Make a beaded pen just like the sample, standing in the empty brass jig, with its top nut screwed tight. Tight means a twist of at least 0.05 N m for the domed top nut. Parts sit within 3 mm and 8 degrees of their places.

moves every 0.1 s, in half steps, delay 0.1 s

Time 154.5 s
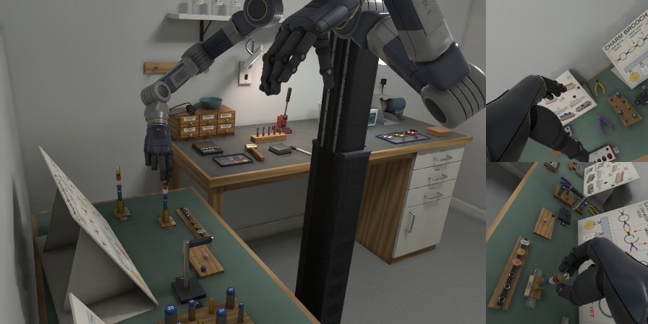C521 R448617513499600501533501406017t515531624i523563626m506563625r490540565l479539559e460545607 L521528404500600500588500547096t515512623i521394624m504394625r487393622l472396602e596533425

R500498500498398499500
R500498500498396499500e459472394
R501498498500398500500
R500498500500398500500
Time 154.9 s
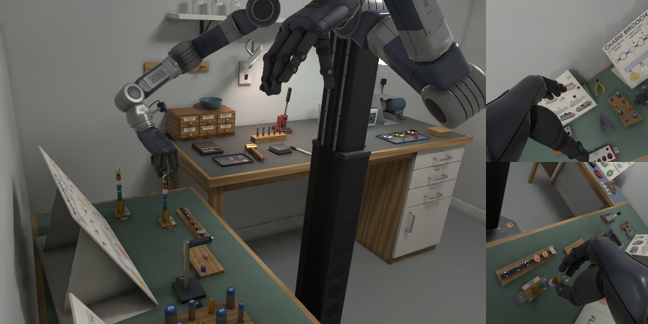C521 R447616513500600500589500454017t515531624i523563626m506563625r490540566l479539559e451541587 L522528404500600500588500547096t515512623i521394624m504394625r487393622l472396602e596533425

R502500501500396500500e490470389
R502498501499396502500
R502498501499396502500t500505500i500494500m500496501
R503500503502398501500e511478423
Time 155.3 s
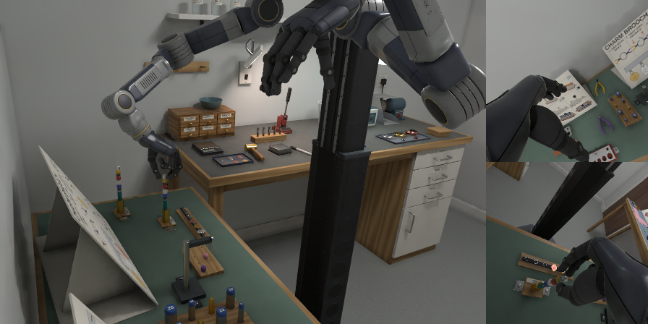C521 R447616512500600499595500532017t515531624i523563626m506563625r490540566l479539559e449535564 L522528403500600500588500547096t515512623i521394624m504394625r487393622l472396602e596534425

R502500504502410501500t500505500i500493499m500495500
R500498503500450500500t500505500i500493500m500494500
R500498503500486500500t500505500i500494500m500494500
Rt500502499i500498499m500499499
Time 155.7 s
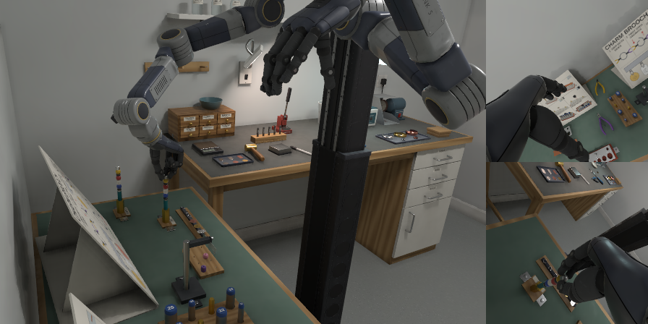C521 R448616512500600500559500581006t515536625i524556626m506558626r490540566l479539559e450531553 L522528403500600500588500547096t515512623i521394624m504394625r487393622l472396602e596533425

Rt501506498i499498498m500498498r500501499
Rt501510496i499498498m500497497r500500497l501500497
R503500503t501509497m500496498
Ri499496499m500495498r500500497
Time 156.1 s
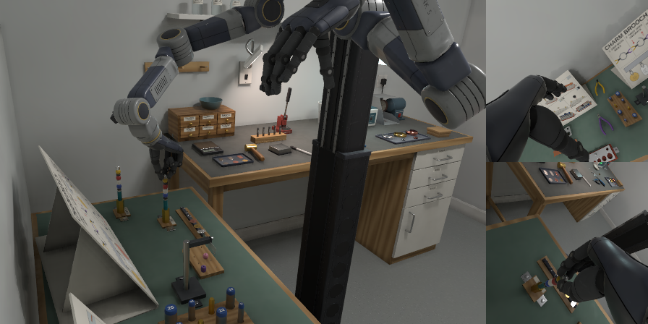C521 R447616512500600500559500581004t515537624i524554625m506557626r490540565l479539559e450531553 L522528404500600500589500547096t515512623i521394624m504394625r487393622l472396602e596533425

Rr500500497l501500497
R500498503500508500500t500509497i499495498m500494497
R500498503500542500500t501514495i498493497m499491496r500500497
R500500506500580500500t501515495i498493497r500500497l500501498e493512539
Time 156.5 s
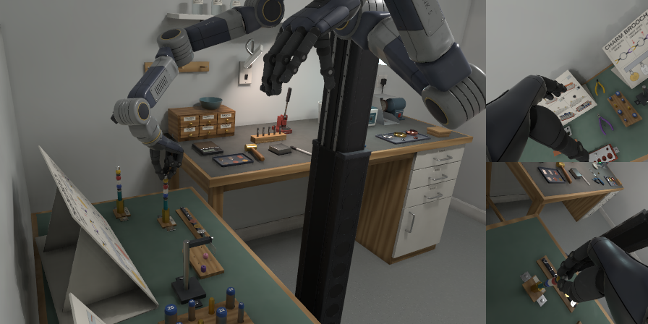C521 R448616512500600500561500579003t515537624i524554626m507557626r490540561l480539555e451532553 L522528403500600500588500547096t515512623i521394624m504394625r487393622l472396602e596534425

R500500506499596502500
R500500506499600502500t502515495r500501498l500501498
R500500506498600499500e495524588
R502498504498598499500
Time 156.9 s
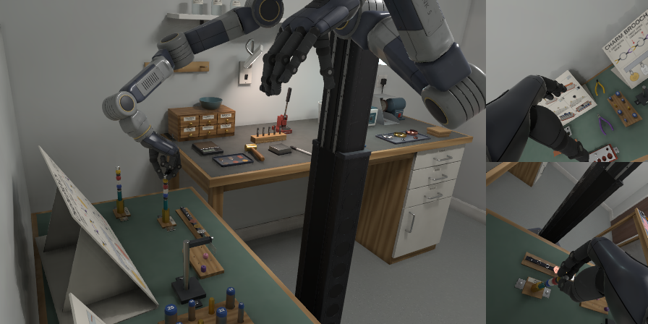C521 R447616512499600500597501523002t514538624i523553625m506557625r491540558l479540553e449536567 L522528403500600500588500547096t515512623i521394624m504394625r487393622l472396602e596533425

R502498504500598500500m500491496r499501499l500501499
R502500504500600500500e525526603
R502500504500600500500
R502500504500598500500r500501499l500501499
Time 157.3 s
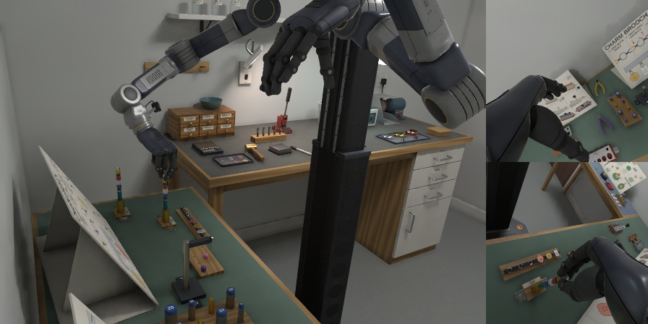C521 R447616513500600500586500449002t514538624i523553625m506557626r490541557l479541551e452541589 L522528403500600500588500547096t515512623i521394624m504394625r487393622l472396602e596533425

R503500503499596502500e542518581
R502500504499592502500
R502500504500584500500
R504500501500578500500t503514495i499494498m499489495r500501500
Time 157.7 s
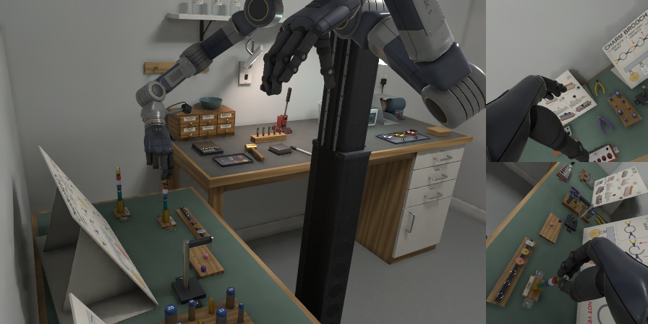C521 R448616513499600500530500404002t514539624i523553625m506558626r490542556l478542551e461545608 L522528404500600500588500547096t515512623i521394624m504394625r487393622l472396602e596533425

R503500500500574500500
R504500501500574500500
R502500501500576500500
R500500503500582500500
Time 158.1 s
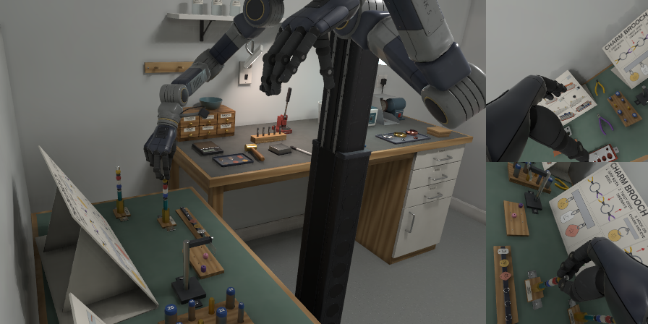C521 R449616513500600500472500404001t513539624i523552625m506558626r490543556l478542551e473553613 L521528403500600500588500547096t515512623i521394624m504394625r487393622l472396602e596533425

R500500503502590501500t505515495i499496499
R499500502502592501500
R499500502503586500500
R499500502503578500500t503512496i499496498m500491496e578534409
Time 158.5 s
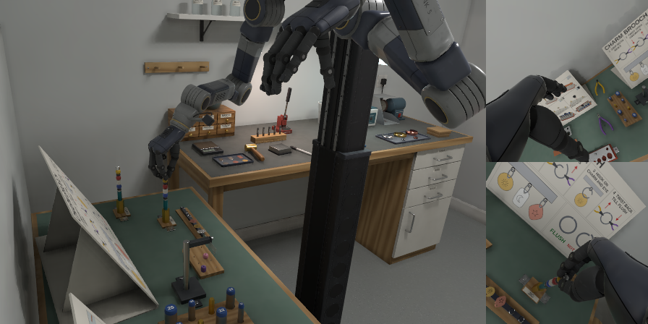C521 R448616512500600499419500441001t514539624i524552625m505557626r490543556l478542551e499572602 L522528404500600500588500547096t515512623i521394624m504394625r487393622l472396602e596533425

R502500504503552500500t501505498i499498499m500496498
R503502508503520500500t500499500i500501500m500501500
R502500507502482501500t501498500i500503500m500502500
R500500506502446501500t501498500i500504500m500503500
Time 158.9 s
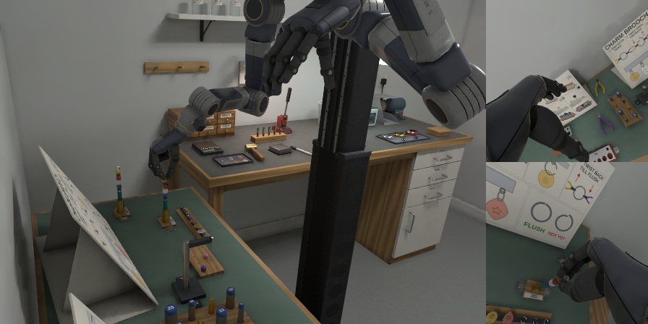C521 R448616512500600500403500474004t513537624i524552625m506559626r490543556l478542551e507576591 L522528403500600500588500547096t515512623i521394624m504394625r487393622l472396602e596533425

R501502508501426498500t501497499i500505500m500503499
R502502507501412498500t501495500i500509500m500505499r500500503l500499503
R503502505500406500500m500503499r500499504
R503500503498412499500m501501500r500498507l501498506
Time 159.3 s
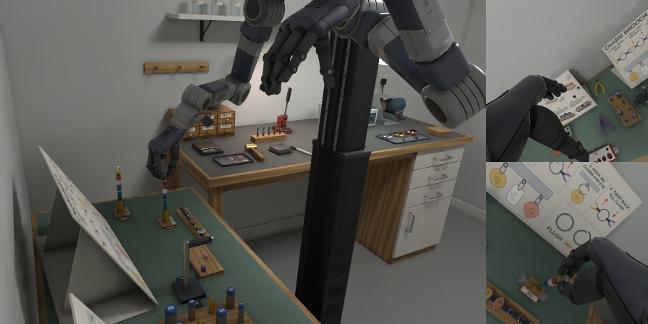C521 R448616513500600501427500431011t514534624i524558625m506562625r490543557l478542551e492568605 L521528404500600500589500547096t515512623i521394624m504394625r487393622l472396602e596533425

R502498501500420497500i500501500l500499503
R502498501498426499500r500500503
R499498502498430499500r500500502l500500502
R496498502498432499500r500500502
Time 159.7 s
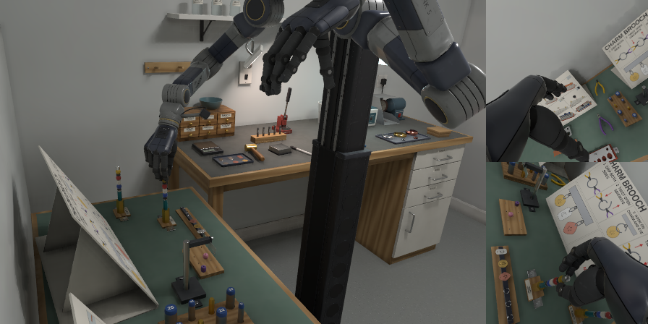C521 R448617513500600501481501402017t515531624i524563625m507563625r490541563l478540556e466547613 L521528404500600500588500547096t515512623i521394624m504394625r487393622l472396602e596533425

R496496502498430499500
R500496500498426499500r500500502l500500502
R501498498498422499500
R501498498500412500500
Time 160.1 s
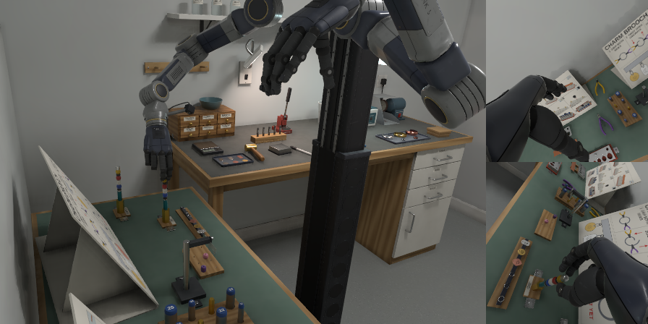C521 R448616513500600501535501406017t515531624i524563625m507563625r490541565l478540558e456539606 L522528404500600500588500547096t515512623i521394624m504394625r487393622l472396602e596533425

R500498500499404502500l501499501e466490410
R500498500498400499500r500499500
R500500500500400500500e475478391
R502500501500400500500
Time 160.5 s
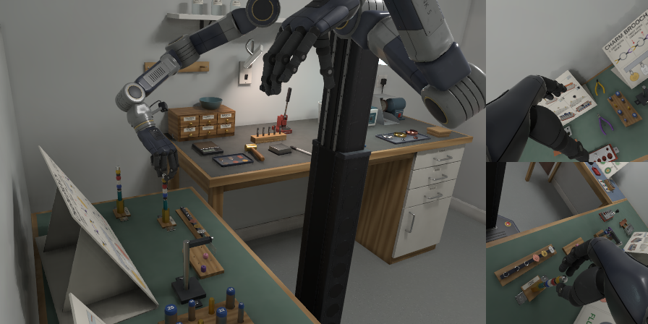C521 R447616512500600500592500460017t515531624i524563625m507563625r490540566l479539560e448536582 L521528404500600500588500547096t515512623i521394624m504394625r487393622l472396602e596533425

R502498501500400500500
R502498501500400500500e504476398
R502500501500400503500t500503500i500498500m500497500
R502498501500402503500t500504500i500497500m500495500
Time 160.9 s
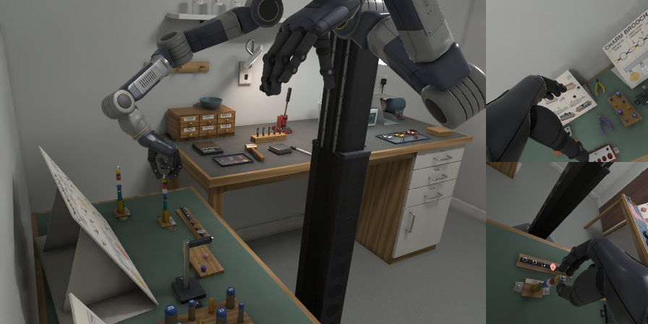C521 R448616512501600500596499527017t515531624i524563625m507563625r490540566l479539560e448533565 L522528403500600500588500547096t515512623i521394624m504394625r487393622l472396602e596534425

R502498501500406500500t500504500i500497500m500495500e512480437
R500500503500440500500t500504500i500496500m500495500
R500500503502478501500t500504500i500496500m500495500
Rt500504500i500496500m500495500
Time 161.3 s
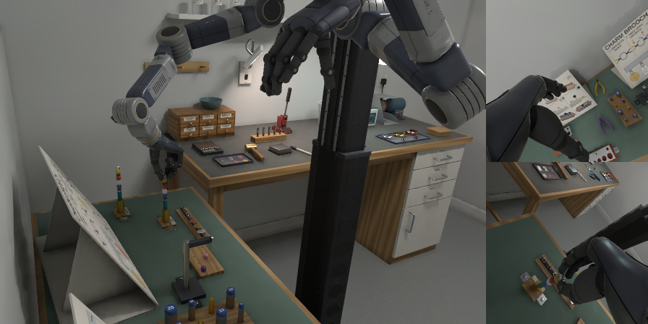C521 R448616512500600500561500580008t515535624i524559625m507557625r490540566l479539560e450529552 L522528403500600500588500547096t515512623i521394624m504394625r487393622l472396602e596533425

Rt500499500i500501500m500494500
R502500504500506500500t501505498i499498499m500498499r500500499
R502500504498542499500t502511496i499495498m499497497r500500497l500500498
R500500506497584500500t502514496i499493498m499497497e489516546
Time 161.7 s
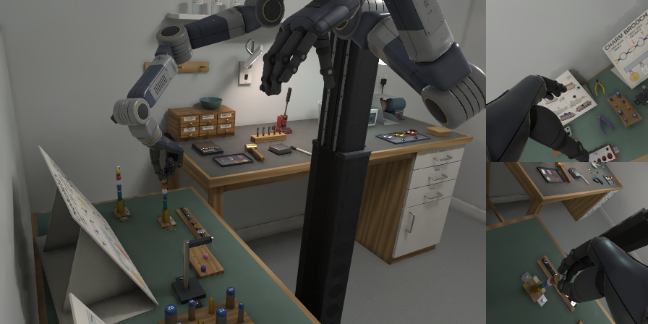C521 R448616512500600500561500579005t514536624i524559625m507552626r490540566l479539560e450529552 L522528404500600500588500547096t515512623i521394624m504394625r487393622l472396602e596533425

R499500507500602500500t502510497m499498499r500500497l501500497
R500498506500604500500t503509497i498492497m500498499r500500497l501501497
R500498506500606500500t505509497i498490497m500498499r500500497e493520600
R503498505500606500500t506510496i498490496r500500497l500500498
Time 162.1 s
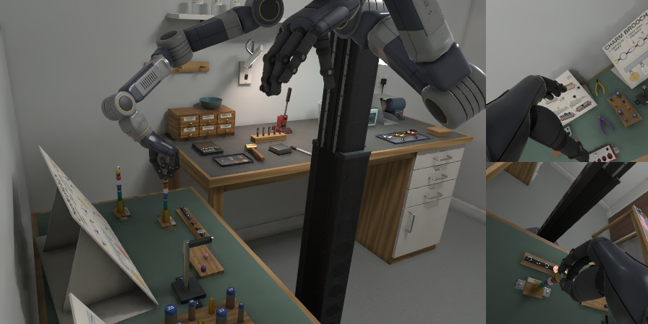C521 R447616512500600500600500510000t512541623i524558625m506550623r490540562l479539556e448535572 L521528403500600500589500547096t515512623i521394624m504394625r487393622l472396602e596534425

R503498505499606502500r500500497l500500498e513522614
R503498505497606500500t508511497i497490497m500497499l500500498
R503498505497606500500t510510497m500498499r500501497l500501498e532520607
R505498504499604502500
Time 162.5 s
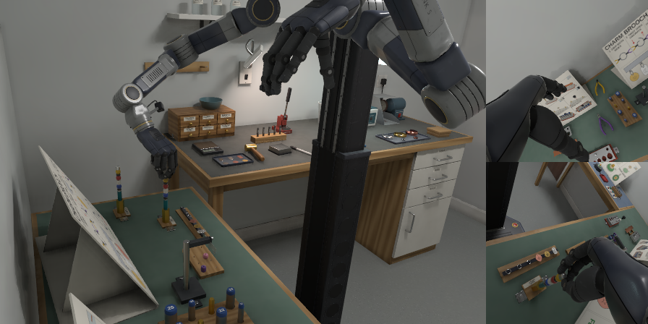C521 R447616513500600501582501442000t510542622i525557625m506549622r491540559l479540554e451539591 L522528403500600500588500547096t515512623i521394624m504394625r487393622l472396602e596533425

R505498504500594500500t512510497i497489496l500501498e525498572
R504500501499580502500
R504500501499568502500t509507498i498492497r499501499e527512539
R504498501497542500500t503502499i499497499r500501500l500500501
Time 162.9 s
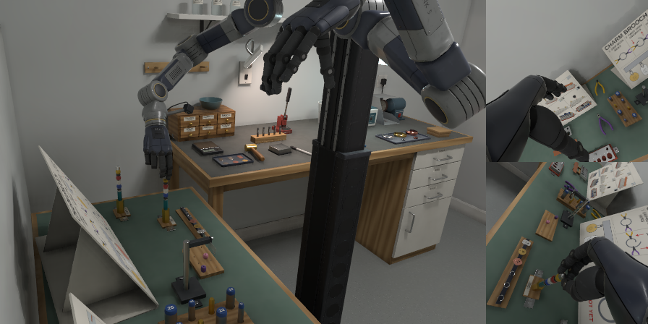C521 R447616513500600501523501403000t510542623i524558626m506548622r491541557l479541552e456539608 L522528404500600500588500547096t515512623i521394624m504394625r487393622l472396602e596533425

R504498501497512500500t500499500i500501500m500501500r500500501
R504500501500474500500t500498500i500502500m500503500
R503500503502444501500t501497500i500504500m500504500r500499500
R502498501502426501500t500497500i500504500m500505501
